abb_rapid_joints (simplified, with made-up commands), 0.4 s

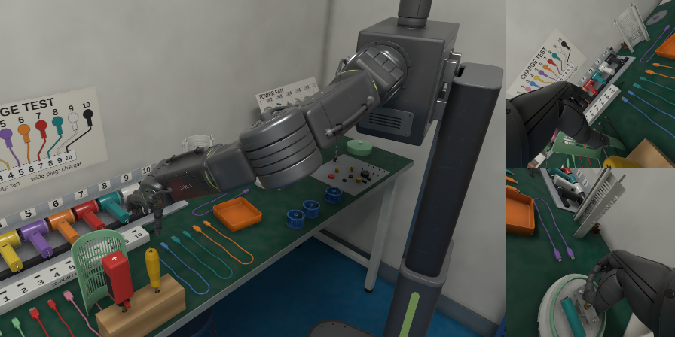R joints 23 43 -55 91 25 -41 33, 497 -202 885, 0 0 -100, 95 30 0, 0, tips 15 33 90, 17 42 91, 5 36 58, -8 35 52, -18 34 47. L joints 32 87 -63 98 106 -17 -33, 465 436 1036, 15 -1 -99, -90 42 -14, 66, tips 13 0 105, 18 -79 105, 3 -79 105, -10 -79 102, -24 -80 90. Torso joints 917. Base. Camera -105 965 1582, 43 -76 -48, -86 -51 2
T_ROB_R: MoveAbsJ [23.2,42.9,-54.9,91.0,24.6,-40.9,33.5], v10, fine, tool0;
T_ROB_R: g_MoveTo 0.0;
T_ROB_R: Set_thumb [14.7,33.1,89.9];
T_ROB_R: Set_index [16.9,42.4,91.5];
T_ROB_R: Set_middle [5.0,36.3,57.6];
T_ROB_R: Set_ring [-8.3,34.6,51.5];
T_ROB_R: Set_little [-17.8,33.9,47.0];
T_ROB_L: MoveAbsJ [32.1,86.8,-62.8,97.9,105.7,-16.5,-33.1], v10, fine, tool0;
T_ROB_L: g_MoveTo 66.4;
T_ROB_L: Set_thumb [12.8,0.1,104.6];
T_ROB_L: Set_index [17.6,-78.9,105.5];
T_ROB_L: Set_middle [3.4,-79.0,105.2];
T_ROB_L: Set_ring [-10.4,-79.2,102.2];
T_ROB_L: Set_little [-23.7,-80.2,89.7];
Set_torso [916.8];
Set_base [0.0,0.0,0.0];

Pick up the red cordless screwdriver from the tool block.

T_ROB_R: Set_thumb [14.9,34.9,89.3];
T_ROB_R: Set_index [16.3,40.5,90.6];
T_ROB_R: Set_middle [4.9,36.4,58.2];
T_ROB_R: Set_ring [-8.4,34.7,51.2];
T_ROB_R: Set_little [-17.5,33.9,47.2];
T_ROB_L: MoveAbsJ [33.0,89.9,-58.8,81.6,125.3,-34.1,-50.4], v300, fine, tool0;
T_ROB_L: g_MoveTo 66.6;
T_ROB_L: Set_thumb [12.8,-0.1,104.5];
T_ROB_L: Set_index [17.6,-79.2,105.5];
T_ROB_L: Set_middle [3.4,-79.0,105.3];
T_ROB_L: Set_ring [-10.5,-79.3,102.2];
T_ROB_L: Set_little [-23.6,-80.4,90.0];
Set_base [-0.1,0.0,0.0];
